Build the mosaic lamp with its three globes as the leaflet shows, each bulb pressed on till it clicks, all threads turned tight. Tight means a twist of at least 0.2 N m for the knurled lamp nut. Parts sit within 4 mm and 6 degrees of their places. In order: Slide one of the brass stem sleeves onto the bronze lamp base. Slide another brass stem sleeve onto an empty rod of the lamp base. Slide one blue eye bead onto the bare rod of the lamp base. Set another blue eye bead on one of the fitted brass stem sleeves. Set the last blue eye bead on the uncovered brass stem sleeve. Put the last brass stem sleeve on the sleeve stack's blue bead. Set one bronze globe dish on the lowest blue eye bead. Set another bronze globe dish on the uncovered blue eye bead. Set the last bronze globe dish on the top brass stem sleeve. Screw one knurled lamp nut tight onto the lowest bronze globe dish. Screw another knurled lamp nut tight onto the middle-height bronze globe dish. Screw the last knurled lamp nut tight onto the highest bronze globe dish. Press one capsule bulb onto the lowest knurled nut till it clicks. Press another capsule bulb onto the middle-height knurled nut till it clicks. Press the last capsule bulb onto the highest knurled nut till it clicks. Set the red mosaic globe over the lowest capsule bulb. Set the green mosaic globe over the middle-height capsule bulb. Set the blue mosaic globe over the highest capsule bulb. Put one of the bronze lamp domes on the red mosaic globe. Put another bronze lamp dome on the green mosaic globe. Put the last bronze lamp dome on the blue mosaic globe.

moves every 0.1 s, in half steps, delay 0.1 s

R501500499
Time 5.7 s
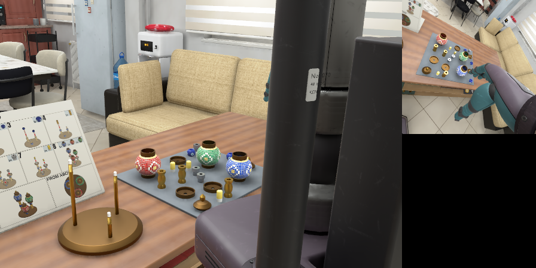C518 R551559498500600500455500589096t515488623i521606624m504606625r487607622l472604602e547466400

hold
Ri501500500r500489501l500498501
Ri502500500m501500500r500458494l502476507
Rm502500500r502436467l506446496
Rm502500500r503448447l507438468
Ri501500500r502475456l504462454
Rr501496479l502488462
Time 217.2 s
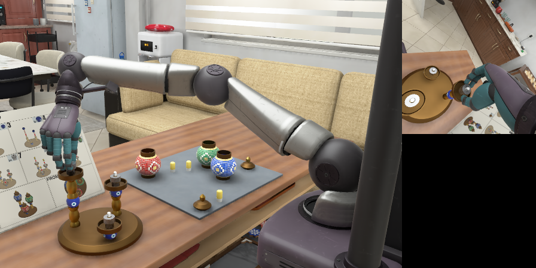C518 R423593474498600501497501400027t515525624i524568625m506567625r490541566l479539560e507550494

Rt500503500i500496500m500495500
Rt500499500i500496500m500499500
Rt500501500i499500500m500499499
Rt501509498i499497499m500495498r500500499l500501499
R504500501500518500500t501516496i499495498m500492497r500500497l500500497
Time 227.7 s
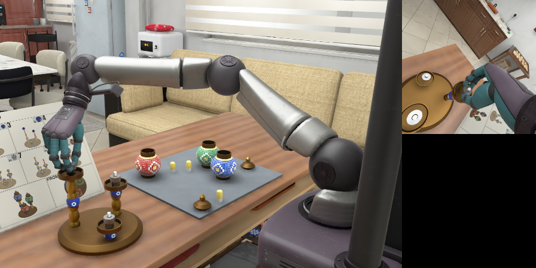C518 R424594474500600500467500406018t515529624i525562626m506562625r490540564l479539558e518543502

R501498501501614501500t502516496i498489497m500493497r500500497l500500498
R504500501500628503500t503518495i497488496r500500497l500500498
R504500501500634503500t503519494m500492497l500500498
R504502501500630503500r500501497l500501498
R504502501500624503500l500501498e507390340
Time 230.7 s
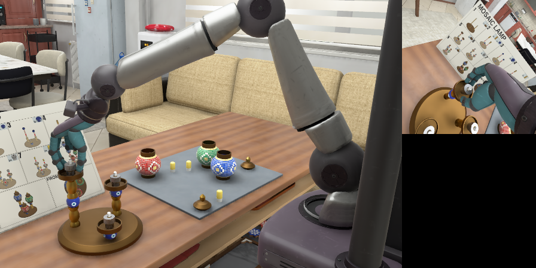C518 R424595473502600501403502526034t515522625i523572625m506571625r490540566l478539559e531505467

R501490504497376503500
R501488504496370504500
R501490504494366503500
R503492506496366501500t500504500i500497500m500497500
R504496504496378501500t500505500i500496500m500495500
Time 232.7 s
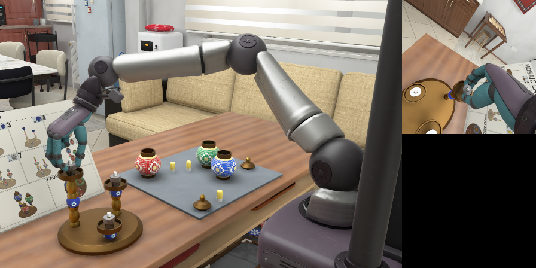C518 R424594474501600501421502439018t515530624i523564625m506562625r490540560l479540554e530528501

R503500500500626503500
R503500500500622503500
R503498500500622503500r500501499l500501498e476444326
R503498500501622504500
R501498501503626503500
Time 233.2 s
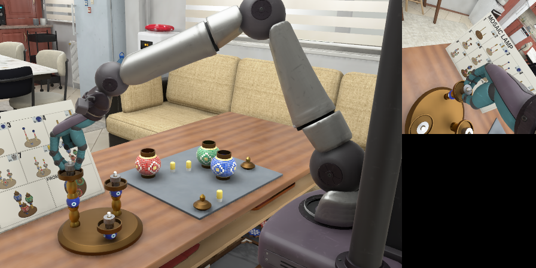C518 R424594474502600500401502516018t514530624i523564625m506562625r490541557l478541552e532506469

R501498501503630503500r499501499
R501498501504634501500
R501498501504636501500
R501498501504636501500
R501498501503622500500
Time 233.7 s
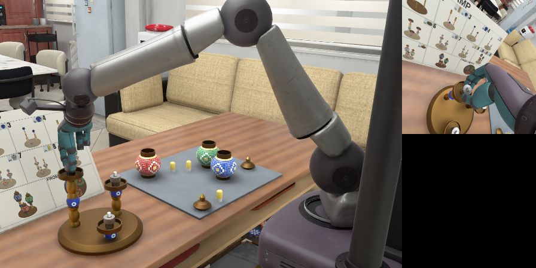C518 R424594474500600499460501592018t515530624i523564625m506562625r490542556l478542550e520509446

R503498500503602500500t504517495m500494498r500501500
R503498500501570499500t502508498i500497499m500497499
Rt501500500i500501500m500501500r500499500
R503498500501500499500t500498500i500503500m500503500r500499500e496506507
R503498500501466499500t501496500i500505500m500505500e521476510
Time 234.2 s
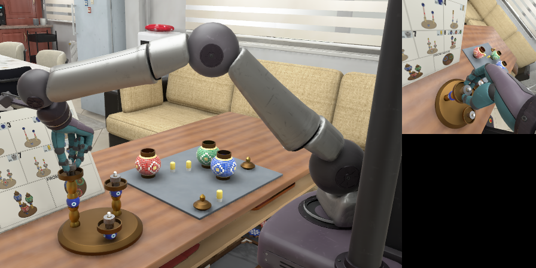C518 R424594474499600500525500597020t514528624i523564625m506562625r490543556l478542550e507522441

R503498500501430499500t501494500i500507500m500508500r500499502l500499501
R503496500500398500500t501494500i500505500r500499506l501498505
R504496499499378499500t501497500r500499505l500498504
R504496499500370500500l501498506
R504498496500368500500t500501500r500500502
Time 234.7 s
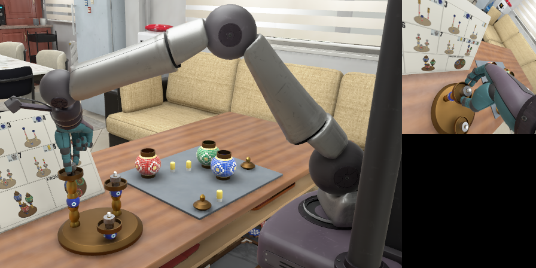C518 R424594474500600500476500597035t515521624i523571625m506571625r490541561l478540554e517512445

R504498496501368501500r500500502l501499504
R503498497501372501500r500500502
R503496500500376503500r500500502
R501496501500380503500r500500502e540528661
R501494501499380501500r500500502
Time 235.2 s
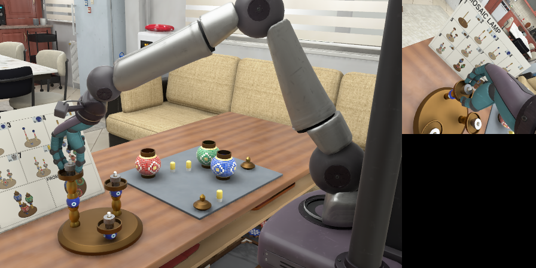C518 R424595473502600501408502539034t515522624i523571625m506571625r490541564l479539559e530505462

R500490503497378503500
R501488504497374503500
R500488506496368504500
R500490506494366503500
R503492506494368500500t500505500i501496500m500496500
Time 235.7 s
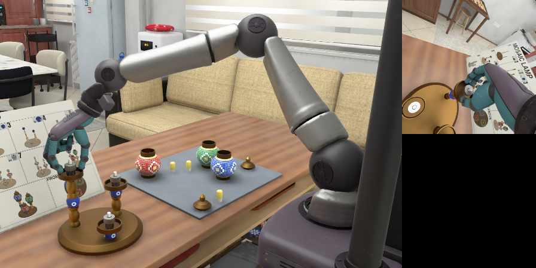C518 R424595473501600503411502454034t515522624i523571625m506571625r490541566l479539559e532521496

R504496504494386500500
R506500503497408500500t500505500m500496500
R504502501497442500500t500505500i500496500m500496500
Ri500496500m500496500
Rt500499500i500496500m500496500
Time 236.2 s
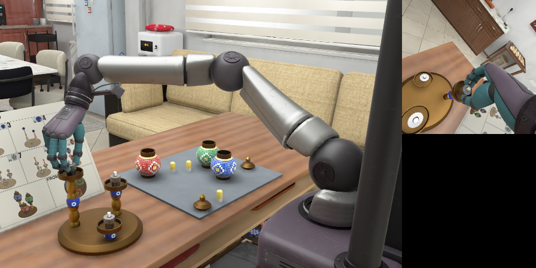C518 R424594474499600501463501407025t515527624i524567625m506567625r490541566l479539559e519542502

Rt500499500i500501500m500496500
Rt500502499i499500500m501500500
R504498501t501510498i499496499m500498499r500500499
R504498501500514500500t501516496i499493498m500495497r500500497l500500498
R503498500500538500500t501516496i499492498m500493497l501500497
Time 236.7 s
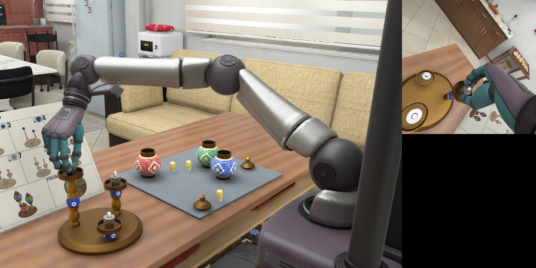C518 R424594474500600500471500404022t515528624i524565625m506564625r490541566l479539559e517543501

R503498500500570500500t502517495i499491498m500492497r500500497e560448519
R504496499500598500500r500500497l501501497
R504498499499618501500t503518494m499492497
R504498499500628503500t503519494i498491497r500500497l500500498
R504500499500630503500t504522493i498490497m499491497l500500498
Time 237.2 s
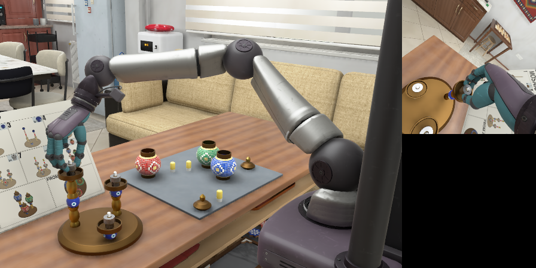C518 R424594474501600501428501430018t514530624i524563625m506563625r490541561l479539555e528531502

R504500499500628503500t504524492i498489496m500490496r500501497l500500498
R503500500500624503500t505525491i498488496m500489496l500501498
R503498500500620503500r500501498
R503498500500618503500r500501498l500501499e471456334
R503496500503620503500
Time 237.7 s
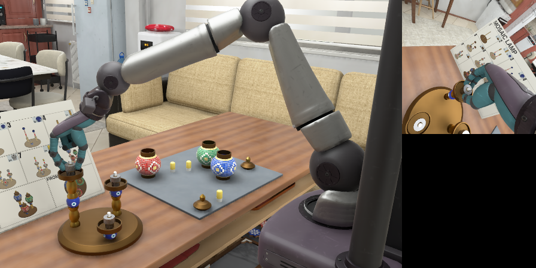C518 R424595474501600500401501513017t514530624i524563625m506562625r490541557l479540552e532507473

R501498501503624503500
R501496501504630501500r499501499l500501499
R501496501504634501500
R501496501504634501500
R501498501503632500500e409578454
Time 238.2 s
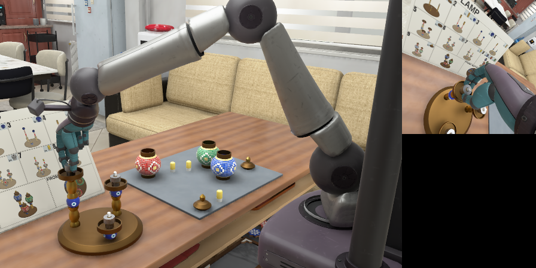C518 R424595474500600499439501580017t515530624i524563625m506562625r490542556l478541551e523507448

R503498500504616499500
R503498500503594497500t504520494i499492498m500493497
R503498500501558499500t503507498i500498499m500497499
R503498500501526499500t502499500i500502500m500501500
R504498501501488499500t503497500i500504500m500502500
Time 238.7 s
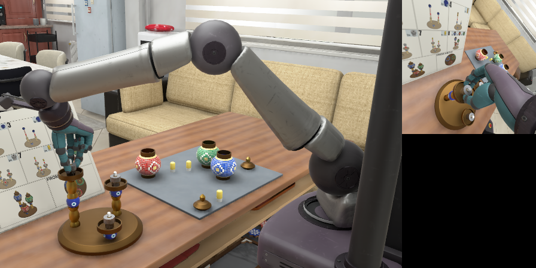C518 R424595474499600500520500598018t510529624i524562625m506563625r490543556l478541551e508521441

R503498500501456499500t503496500i500506500m500504499
R503498500500422500500t504494500i500507500m500508500r500498504l500499504
R504498499500396500500t504495500r500499504l500499503
R504496499500378500500t502498500r500498507l501498506
R503496494500370500500l501500503
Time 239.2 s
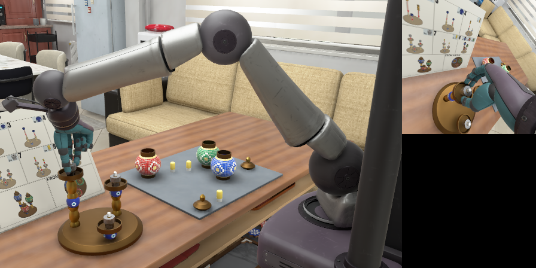C518 R424595474500600500487500599033t515522624i524570625m506570625r490541559l478541553e514514442

R504496496500368500500t500501500i500501500r500500504l500500503e574450576
R504498496500370500500t500506500i500497500m500495500r500500504l501499503
R503496497501386501500t500505500
R501494499500408503500t500505500l501499502
R501492499500440503500t500504500i500497500m500495500
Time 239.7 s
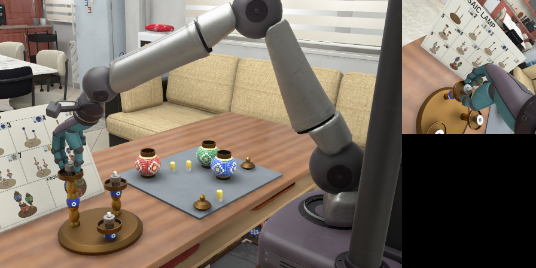C518 R424595474502600500414501551028t515525624i524568625m506568625r490540566l479539559e529504458

Ri500497500m500495500
Rt499504500i500497500m500495500
Rt499499500i500497501m500501500
Ri500497501
Ri500496500m500501499
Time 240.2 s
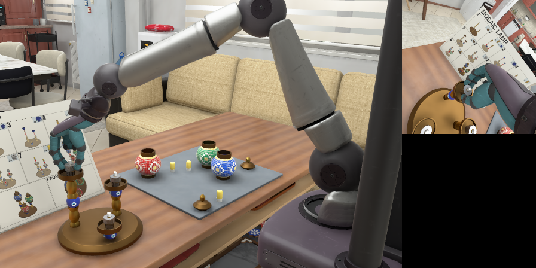C518 R424594473501600501404500527022t515528625i524565625m506565626r490540566l479539560e532505466

R501500501499510501500i500493500
R501498501500526503500t501508498i499495498m500495498r500500499l500500499
R503498500501548501500t501514497i499494498m500493498r500500497l500500497
R504498501500570500500t501515496i498494497m500493498l501500497
R504498501500588500500t502516495i498492497m499492497r500500497
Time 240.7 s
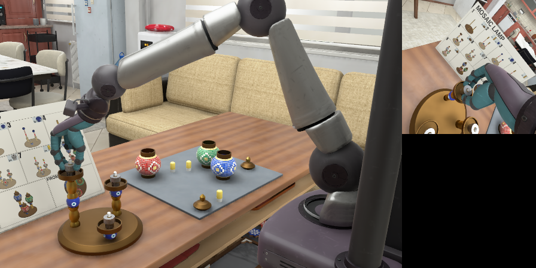C518 R424595473500600500408500539019t514529624i524561626m506564625r490540565l479539559e530504461

R503498503501596501500t505518495i498491497m499490497r500500497l501501497e456520427
R503496503503592500500t507520494i498490497m499489496
R504496504501580501500t509522493i498489496m500487495r500500497
R506496503501558501500t510524491i497488495m500486494r500501497l500500498
Rl500500498
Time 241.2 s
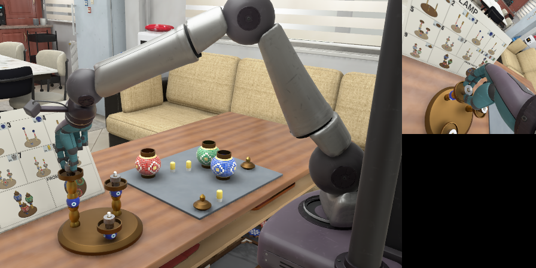C518 R424595473500600500447500585016t510531623i525560625m506564625r490540561l479540554e523507447

Rt512524491r500501497l500501498
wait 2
Rt513524491r500501499l500501499
Rt510518494i497491497m499489495
Rt504506499i499497499m500496499
Rt500499500i500501500m500501500r500499500l500499501
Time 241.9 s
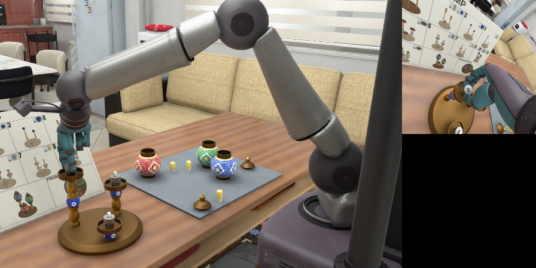C518 R424595473499600501459499591016t510531623i525560625m506564625r490542557l478541551e520509445

Rt500497500i500503500m500503500
Rt500495500i500505500m500505500
R503490500t503493500i500509500m500506500r500500503l501499502
R501482499t504494501i499509500r500499504l501499505
R501474499t504497501i498505500
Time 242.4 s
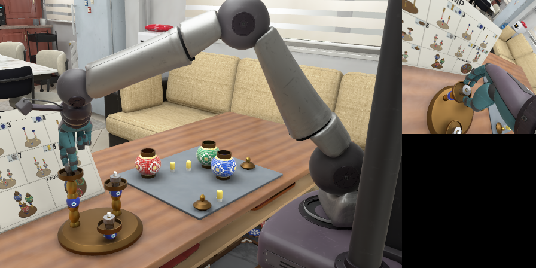C518 R424594474500600501459499591030t511524624i526568625m506570625r490541559l478540553e521509445

R501470499t503499500r500500505l500499503
R501476499t502500500r500500504l500500502
Rr500501503l500500502
Rr500500502
Rl500500502
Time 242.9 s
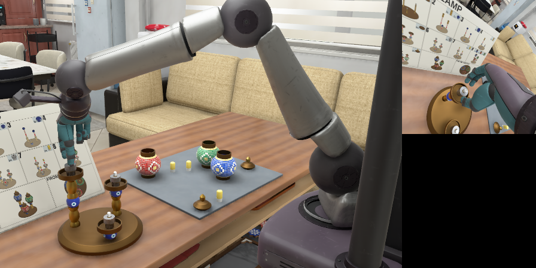C518 R424590473500600501459499591034t515522624i524571625m506571625r490541565l478539558e522508445

hold
Rr500500501
Ri500502501m500499500
Rt500492501i498510502m499491494
Rt500480502i496522502m499476477
Rt500471500i495529499m499476462
Rt500474497i494523496m502485462
Ri495513496m502495476
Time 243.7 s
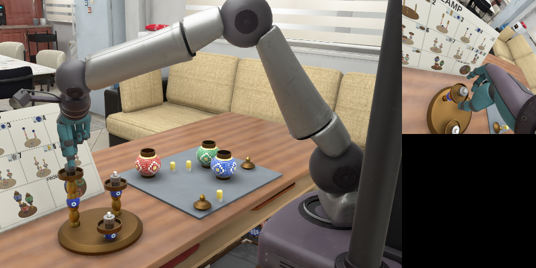C518 R424590473500600501459499591052t515504626i520593627m505549603r490540566l478539560e522508445

Rm500497490
Rm500499493
hold
hold
R503498500500502500500
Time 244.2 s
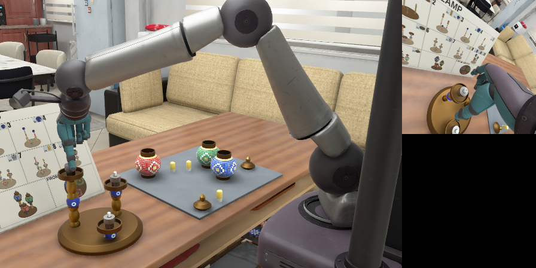C518 R424590473500600501459499591071t515489623i515606624m506544575r490540566l478539560e522508445

hold
hold
R504498501500500500500
hold
hold
hold
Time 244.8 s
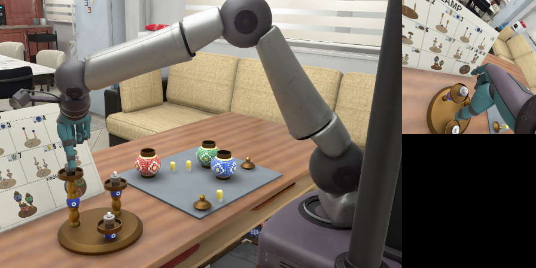C518 R424590473500600501460499592071t515488623i515606624m506544574r490540566l478539560e522508445

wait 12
R519504507500498500500t501513502i500488502
R539510518500496500500t501518502i500482502
R570520534500492500500t500516501i499483501
R596528545500488500500t500512500i500488500
R611534552500486500500t500513500i500488500
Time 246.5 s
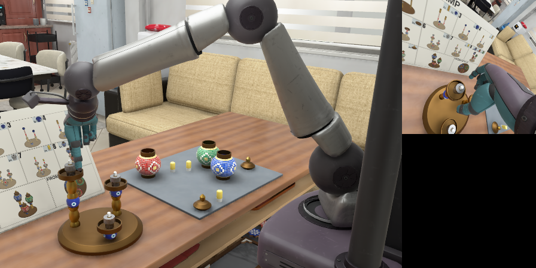C518 R427591475500600501459499591051t516502625i515592626m506544574r490540566l478539560e525505446

R620536554500484500500t500515500i500488500
R620538554500480500500t500512500i500488500
R621538556500478500500t500509500i500493500
R621538556499478499500t500501500i500495500
R623538554499478499500t500502500i500496500
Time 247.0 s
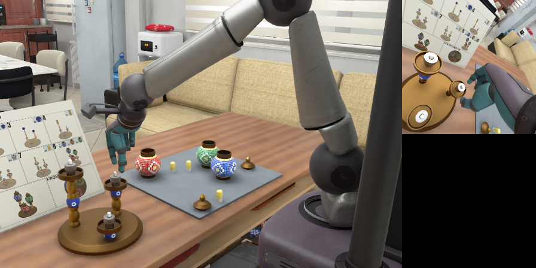C518 R452599487500600501447499585022t515521625i515573625m506544574r490540566l478539560e541497448

R621538553499476499500
R620538554500476500500t501511498i501489498m500500498r500500498l501500498
R620538554499476501500t500505499i500495499m500500499r499500500l501500500
R618536553499478501500t500513497i501488497m500500498r500500498l500500498
R603530546500482500500t499496501i499505501m500500501r500500501l500500501
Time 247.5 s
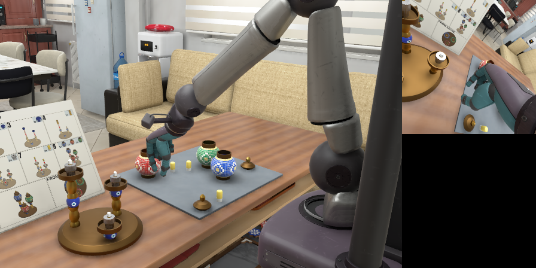C518 R477607499500600500433500574010t516529623i516564624m506544573r490540565l479539559e553494451

R586526538500484500500
R570522531500486500500m500500502
R563520530500488500500
R561520529500490500500
R561520529500492500500
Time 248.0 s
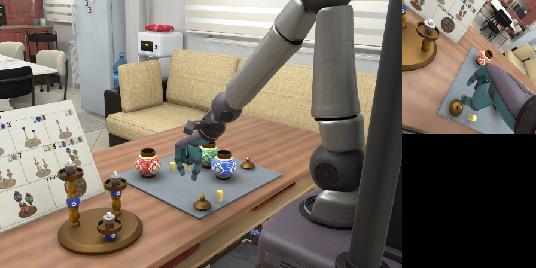C518 R494613507500600500425500566016t515525624i515568625m506544574r490540566l479539560e561493457

R561520529500492500500
R564520531500492500500
R577528535500490500500
R583536538500490500500e575520569
R570538531e551520560
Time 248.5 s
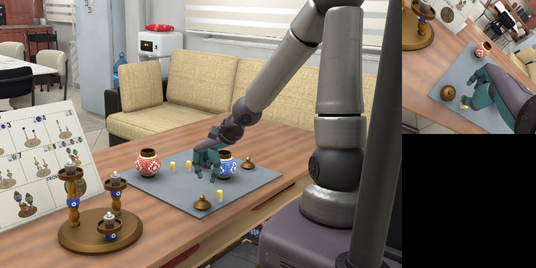C518 R507618513501600500420500561016t515525624i515568625m506544574r490540566l479539560e571494467

R547534520e521514542
R524522509e500508523
R510512504e496504510
Re497502503
hold
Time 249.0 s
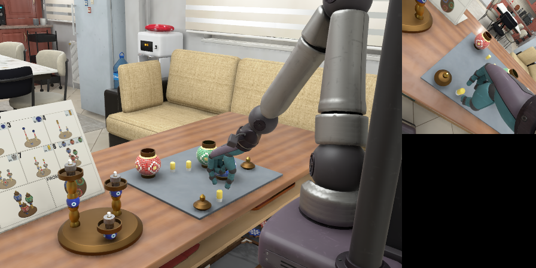C518 R516624518500600500419500558016t515525624i515568625m506544574r490540566l479539560e576497475

hold
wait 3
R499500499
hold
hold
hold
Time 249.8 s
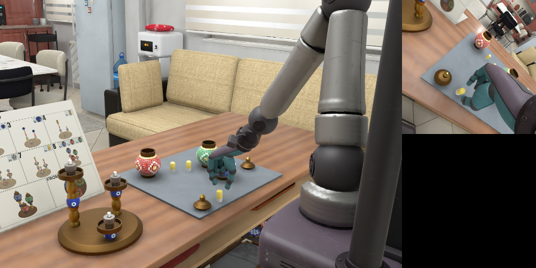C518 R516624518501600500419500558016t515525624i515568625m506544574r490540566l479539560e576497476

R501502499
R500516500499498501500
R499532501t500506500i500495500
R499542504
R500542503t500506500i500495500
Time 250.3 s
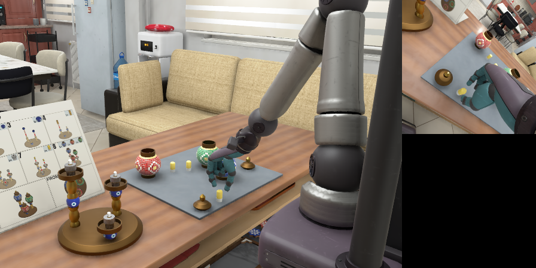C518 R516626518500600500418500558016t515525624i515568625m506544574r490540566l479539560e574498478

R501528501t500505500i500495500
Rt500504500i500495500
Rt500505500i500495500
Rt500502499i500498499
Rt501507498i501494498m500500498r500500499l500500499
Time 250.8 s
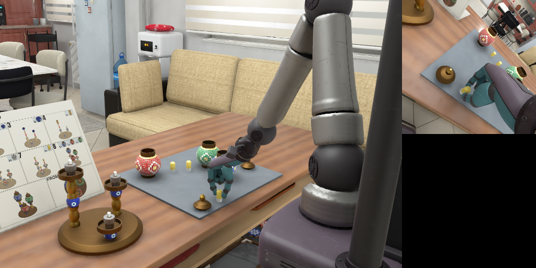C518 R516632518500600499418500558005t515532625i515561626m506544574r490540566l479539560e569500482

Rt501511496i502490496m500500497r500500497l501500497
Rt501512496i502489496
R501498499i502488496m500500497r500500497
R501486499m500500497r500500497l501500497
R500472497m500500497
R497454494m500500497r500500497e533480460
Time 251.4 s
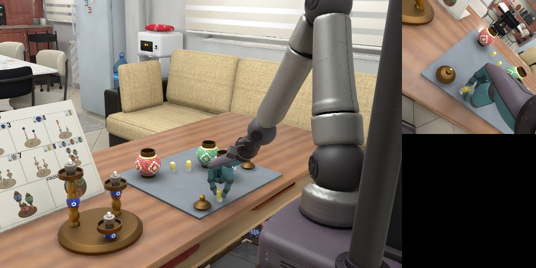C518 R516632518500600499418500558003t515534624i516560625m506544570r490540562l479539556e569500482

R491440492m500500497r500500497l500500498e546480452
R488434489
R478432479500498500500m500500497r500501497l500501498
R453434460
R427442438500494500500
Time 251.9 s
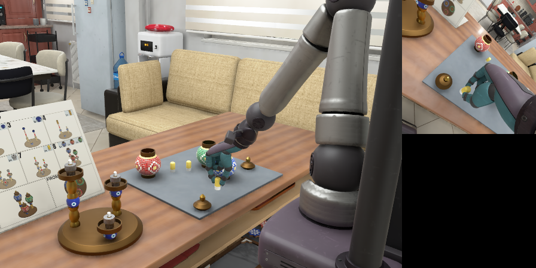C518 R514620516500600499418500557003t515534624i516560625m506544566r491540558l479539553e579496474

R407458421500492500500m500501498r499501499l500501499
R398472413500492500500e435484452
R394482409500492500500e433490463
R392484407500490503500t502511497m500500499r500502499l500501499e437496479
R392484407500490503500
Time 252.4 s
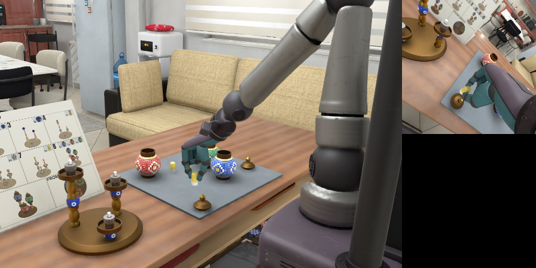C518 R496612501501600500416501554004t515534624i516560625m506545563r490541557l479541551e573493464

R392484407500490503500
R391484406500490500500
R391484406500490500500
R391484406500492500500
R392484407500492503500
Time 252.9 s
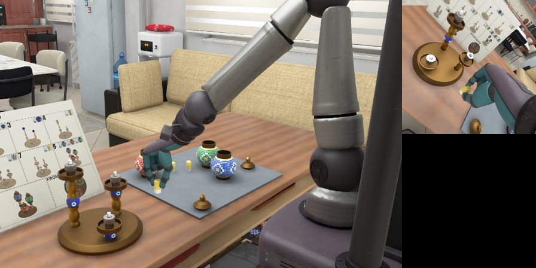C518 R473609482500600500412500547004t515533624i516560625m507545563r490543556l478542551e561495465

R394488409500492503500
R405496417
R430508438
R457516461
R480512481
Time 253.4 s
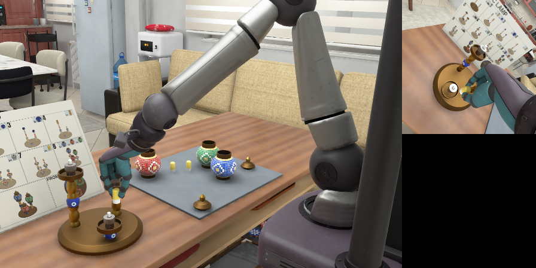C518 R452608464500600500410500543004t515533624i516560625m507545563r490543556l478542551e545500469

R494506492
hold
hold
hold
hold
R504498501
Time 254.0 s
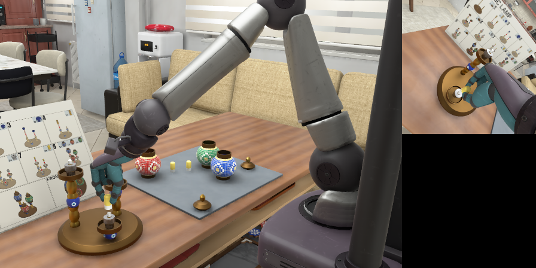C518 R449609462499600500410500543004t515533624i516560625m507545563r490543556l478542551e541501469

hold
hold
R504498501
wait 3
R503504500
R503510497503500500500
R503514497
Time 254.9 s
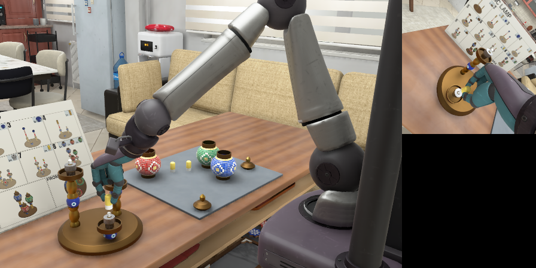C518 R449610462499600500410499543004t515533624i516560625m507545563r490543556l478542551e542501469

R503516497
R504518499
R503516500
R503510500
hold
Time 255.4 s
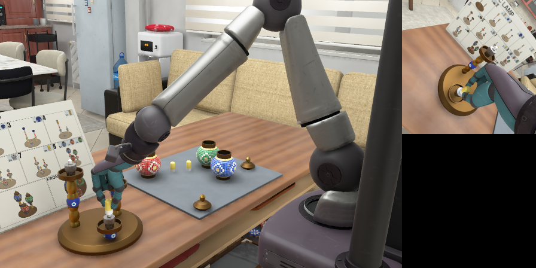C518 R449613461499600501410499543004t515533624i516560625m507545563r490543556l478542551e539502469

hold
hold
R503506503499498499500t501506499i501495499
Rt500501500i500500501e497506511
Rt500498500i500502500
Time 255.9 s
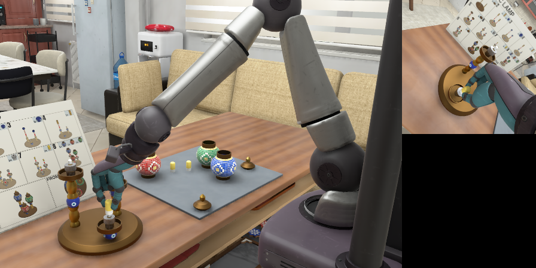C518 R449613461500600501410499543005t516533624i516560625m507545563r490543556l478542551e539502469

Rt500496500i500504500
R503502503t500492500i500507499m500500502r500499502l500499501
R501504504499500499500t500505500i500496500m500499512r500497510l501497509
R500506506t500506500i500496500
Ri500496500
